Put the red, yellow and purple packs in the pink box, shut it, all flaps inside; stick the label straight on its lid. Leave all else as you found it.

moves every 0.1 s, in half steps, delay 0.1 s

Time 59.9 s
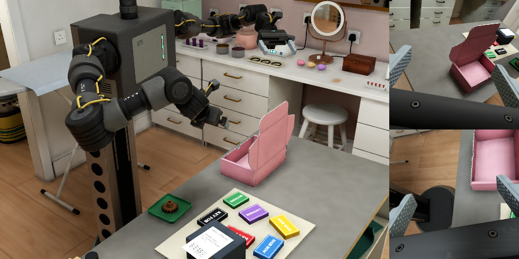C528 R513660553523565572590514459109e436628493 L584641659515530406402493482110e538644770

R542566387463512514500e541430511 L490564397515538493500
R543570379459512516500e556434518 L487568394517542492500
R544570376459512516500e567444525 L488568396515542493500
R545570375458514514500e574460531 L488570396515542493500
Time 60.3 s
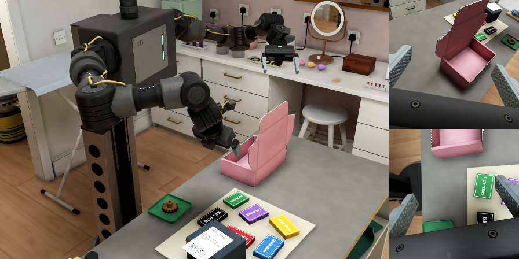C528 R521673531521582553585511449106e444614495 L582654639491539408400498508110e554652747

R544570376458514514500e581476537 L490570394517542492500e560476371
R541570383459512516497e588488543 L490554417515532493500e546468399
R539572392461512515500e588506546 L497526460508516497500
R529578420470510510500e573528540 L500508493
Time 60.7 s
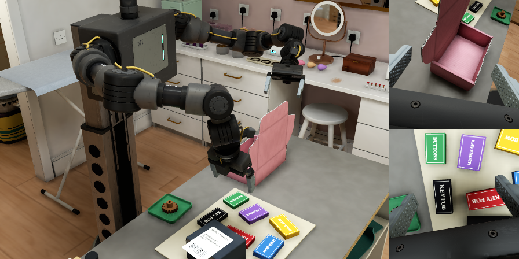C528 R529687506515595527579505439106e460608502 L580667619469549419407500536110e566649723

R517586459
R509576488
R504546499497500500500
hold
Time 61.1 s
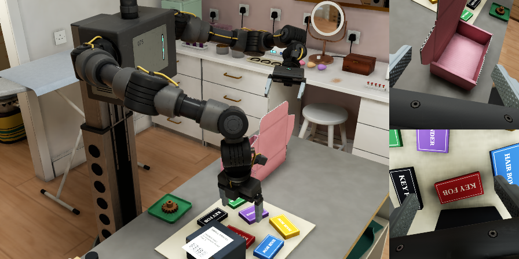C528 R533702495511598514577501436103e470615508 L580668618467550420407500538110e566649721

hold
hold
hold
hold
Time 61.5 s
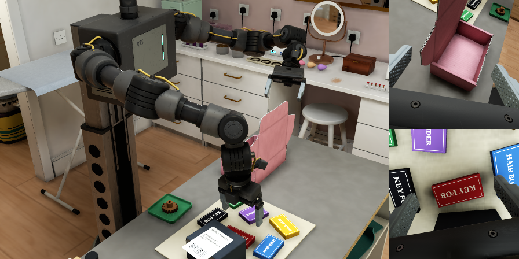C528 R533704495511599513577500436103e471616508 L580668618468550420407500537110e566649721

R495528496500496500500
R494552495500494500500
R491566494501492502500
R495560494502492499500
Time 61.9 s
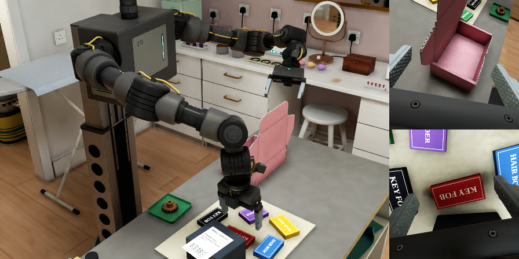C528 R533709494511599513578500437103e471619508 L580668618468550420407500537110e566649721

R495550496 L500500500
R496536498
R499518498
hold
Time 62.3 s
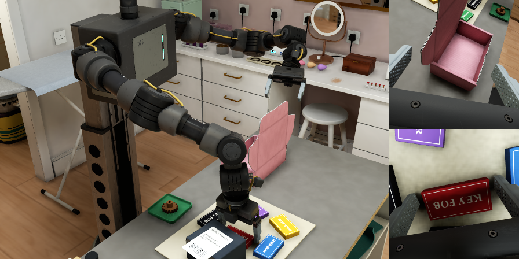C528 R532719493511598514580500440103e473626510 L580668618468550420407500537110e566649721

R501500502
R501500502500500500471
hold
hold
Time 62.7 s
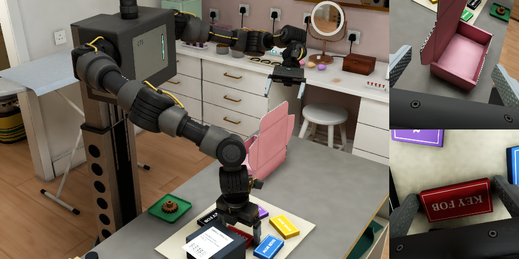C528 R532720493511598514580500440103e473627510 L580668618468550420407500537110e566649721

R498498501
hold
hold
hold
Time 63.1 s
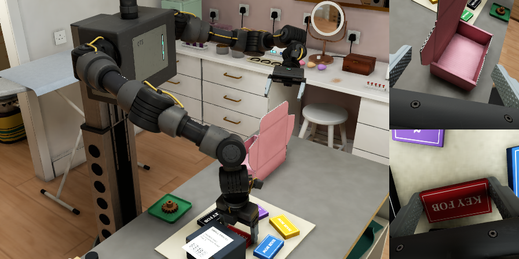C528 R532720493511598514580500440087e473626510 L580668618468550420407500537110e566649721

hold
R502456503
R505412506498500501500
R504390515
R495404526500504503500
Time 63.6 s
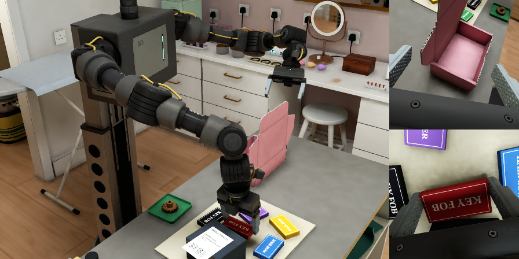C528 R533709494511598514580500440087e471621509 L580668618468550420407500537110e566649721

R484430545501522502500
R475456562501542502500
R462480579502556499500
R458492590502558499500
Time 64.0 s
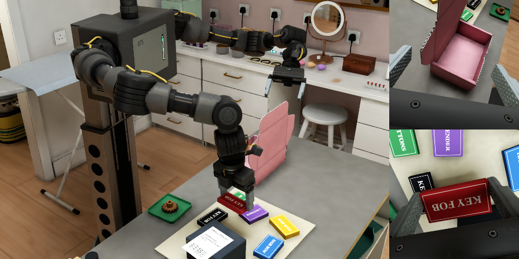C528 R529697504512599511567500426087e463612504 L580668618467550420407500537110e566649721

R453498596502560499500
R455500600501560502500
R457500598501560502500
R458502597501560502500e512486506
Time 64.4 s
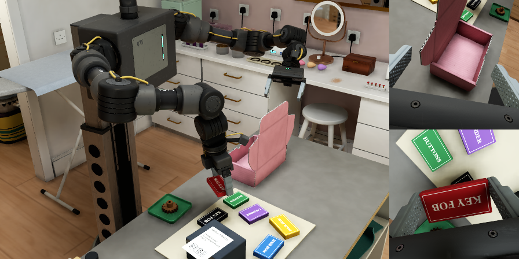C528 R520696523516599505531500405087e454614499 L580668618468550420407500537110e566649721

R468502597500560500500e537474519
R480500596500560500500e557462532
R497502595501554502500e578472546
R513504593501544502500e586472557
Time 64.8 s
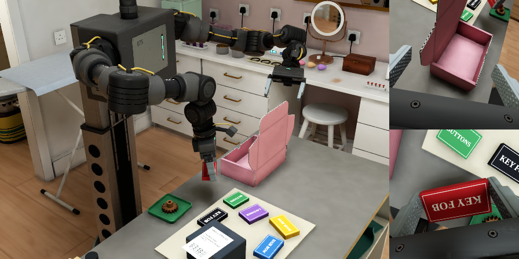C528 R514696542518598498491500400087e460610502 L580668618468550420407500537110e566649721

R532504591501534502500e596470573
R545506589500528500500
R562504588500526500500
R574506590502526499500
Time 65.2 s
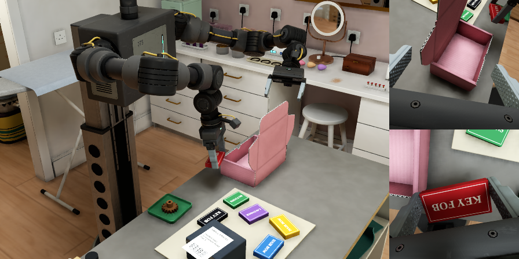C528 R521697560516599494468500405087e478605515 L580668618468550420407500537110e566649721

R578506589502526499500e581504597
R580506588500524500500e577486610
R580504588500524500500e569488613
R580504588499524498500e559504611
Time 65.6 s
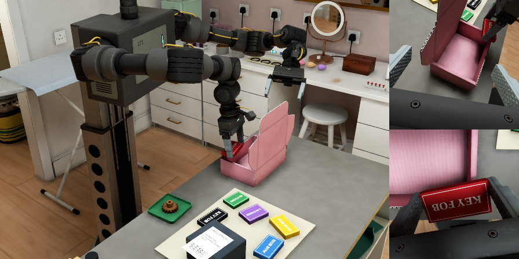C528 R537699578514599492452500412087e495605535 L580668618468550420407500537110e566649721

R578506589500524497500e552518611
R575506581500522497500
R548504554502514499500
R520500523500506500500
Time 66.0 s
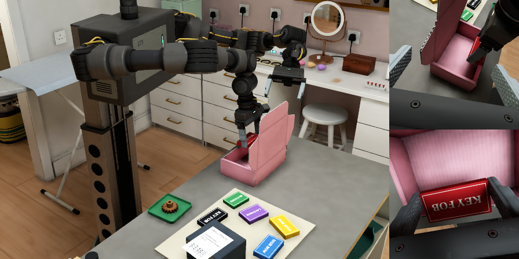C528 R552700595513599490438500421087e506607557 L580668618468550420407500537110e566649721

hold
hold
hold
hold
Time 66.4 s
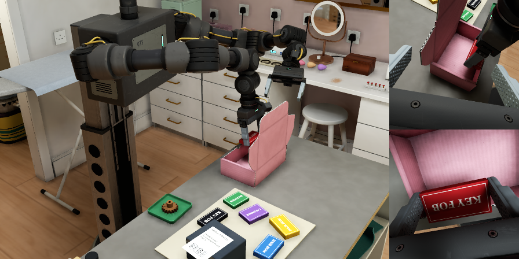C528 R553700596513599490437500422087e507608562 L580668618468550420407500537110e566649721

R504534499
R506568495
R508590494499502498500
R508584494
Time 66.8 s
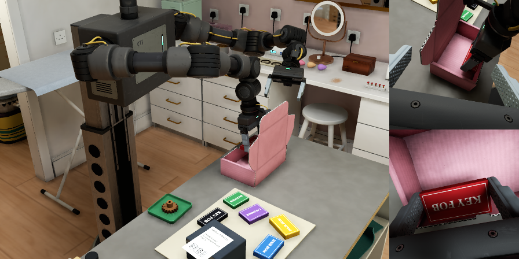C528 R554708595513599489438500422087e508613562 L580668618468550420407500537110e566649721

R505566496
R502540499502500499512
R500518500
R499506498500500500500
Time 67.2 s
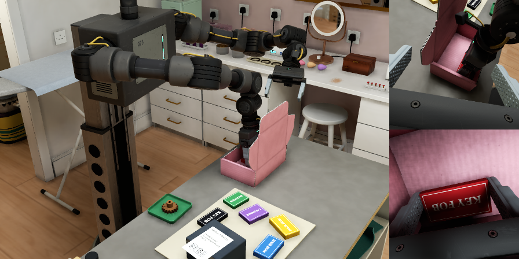C528 R555720595513599489437500422087e508623564 L580668618468550420407500537110e566649721

hold
hold
hold
R497458502
R494418502
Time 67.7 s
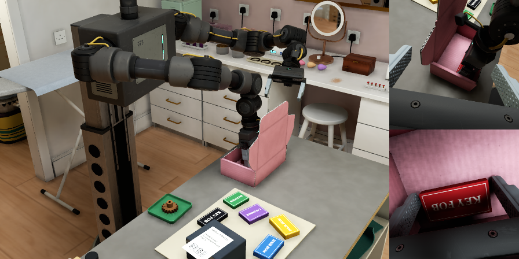C528 R555720595513599489437500422099e508623564 L580668618468550420407500537110e566649721

R493394500e493418485
R485402494
R471426469499502498500e481428462
R452452441495506496500e472436443
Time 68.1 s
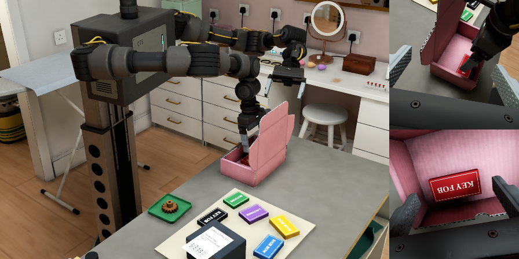C528 R554703595514598489437500422099e507610561 L580668618468550420407500537110e566649721

R435478411495508496500e463456422
R424492397495508496500e454476404
R419498391495510496500e448488399
R420498392492510496500e444486407
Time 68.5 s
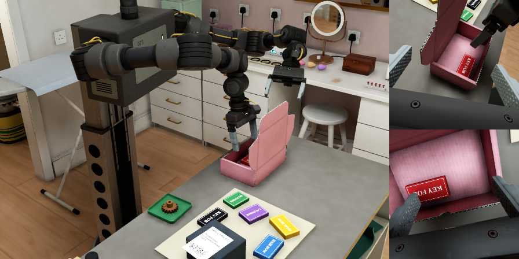C528 R542697579516598485434500425099e500600546 L580668618468550420407500537110e566649721

R423498393492510496500e440490412
R427498395492508496500e436490416
R443498395494508495500e436490426
R464498399494510495496e440496435
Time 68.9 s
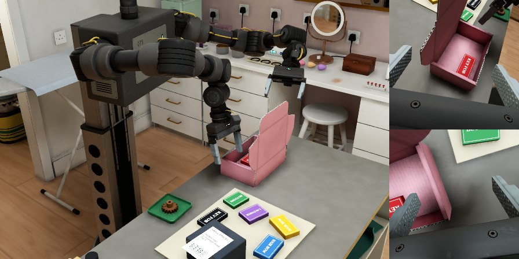C528 R527696558519596479429499430099e488598527 L580668618468550420407500537110e566649721

R493496402491512494500e455500454
R518494405488514494490e471502472
R550492411487516493500e491504492
R573492414487520490495e509510506
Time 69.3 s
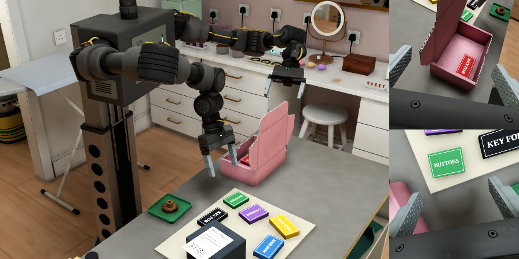C528 R524695538521594472424498436089e478598517 L580668618468550420407500537110e566649721

R594492418486520488500e526512521
R604492418486518488494e536514531
R608492420484518489500
R609492422486518488496
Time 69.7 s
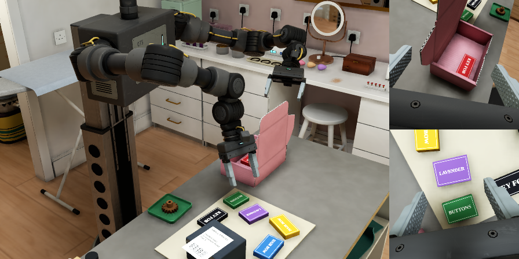C528 R540694521522589461416498446078e482600520 L580668618468550420407500537110e566649721

R601500428486516488500
R585512440487514490500
R555544463e534570532
R528566484496504495500e521572517
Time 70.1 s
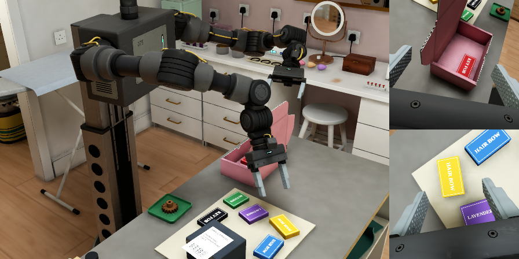C528 R560694506523584451410499457074e491607529 L580668618468550420407500537110e566649721

R508554497
hold
hold
hold
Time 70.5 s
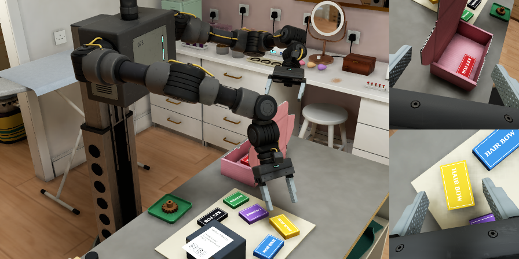C528 R564703504523583449409500459074e494617532 L580668618468550420407500537110e566649721

R498500501
R502514493
R505538481
R508558474
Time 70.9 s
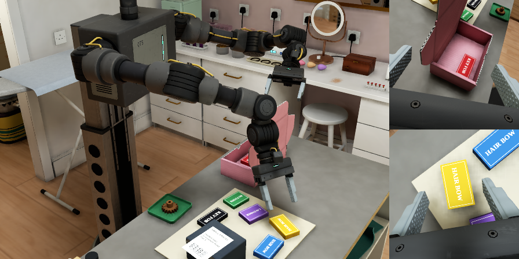C528 R564704504524583449409500458074e494617532 L580668618468550420407500537110e566649721

R508564471500498500500e503562508
R507554477e500554507
R503542485
R504528495
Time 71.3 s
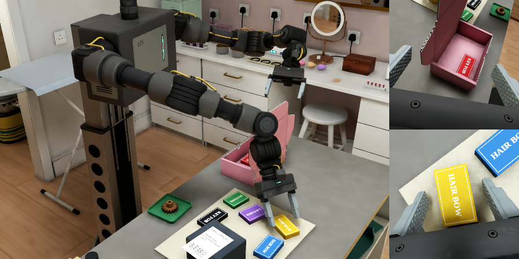C528 R565715498523583449409500458074e495628533 L580668618468550420407500537110e566649721

hold
hold
hold
R499500498500500500461
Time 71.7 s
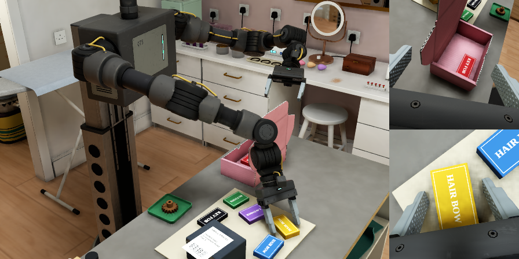C528 R566719498524583449409500458074e495631535 L580668618468550420407500537110e566649721

hold
hold
hold
hold
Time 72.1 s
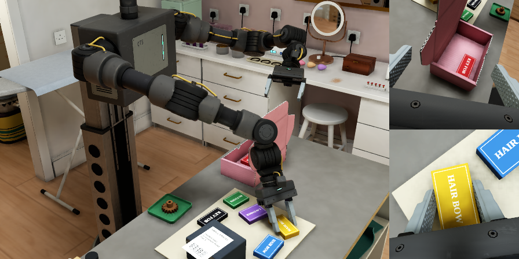C528 R566719497524583449409500458048e495632535 L580668618468550420407500537110e566649721

hold
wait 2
R500450500
R498404501
R492380506
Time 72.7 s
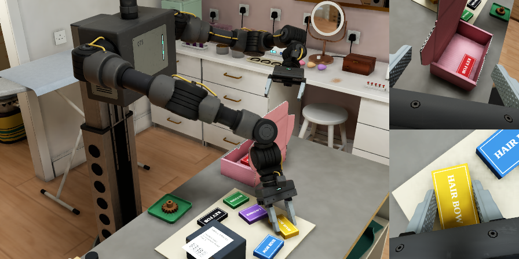C528 R565717498524583449409500458047e495630534 L580668618468550420407500537110e566649721

R475400519501500502500
R450430540501494502500
R426462559501488502500
R405486577502484503500e446460446
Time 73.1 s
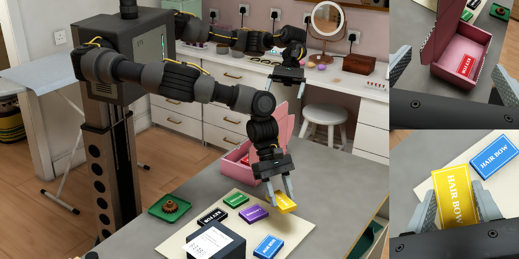C528 R561697501525583450410500456047e490614526 L580668618468550420407500537110e566649721

R396496584502482503500e456468458
R394500588502482503500e468466474
R394500591502482503500e479458489
R395500593502482503500e498448511
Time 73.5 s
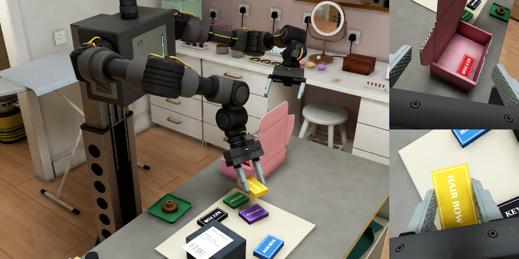C528 R542695517530583453416500446047e480606517 L580668618468550420407500537110e566649721

R398502590502484503500e512452526
R415504590502484503500e527466535
R440504586502484503500e542468558
R473504586502484503500e552472571
